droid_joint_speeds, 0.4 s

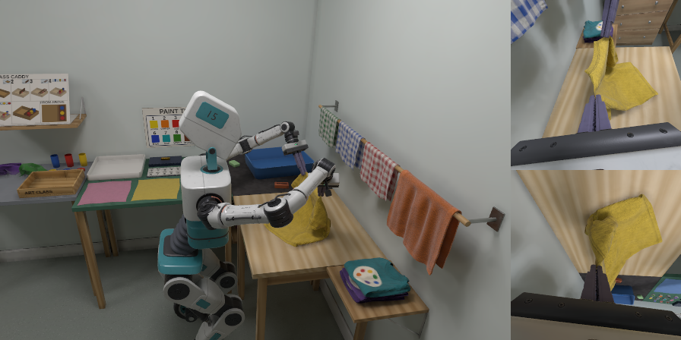R joints 118 41 -99 82 -53 69 -34, 556 -103 234, 22 57 -79, -96 28 -6, 2. L joints 89 43 -57 85 105 -85 -30, 552 132 222, 22 -62 -75, -96 -27 -6, 2. Torso joints 208. Base. Camera -12 -1416 1024, 17 88 -44, 98 -18 2

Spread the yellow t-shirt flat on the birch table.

[0.09, 0.07, -0.02, 0.11, 0.07, -0.01, 0.04, 0.96, 0.05, 0.08, 0.00, 0.11, 0.08, 0.01, 0.09, 1.00, 0.004, 0.000, 0.000, 0.000]
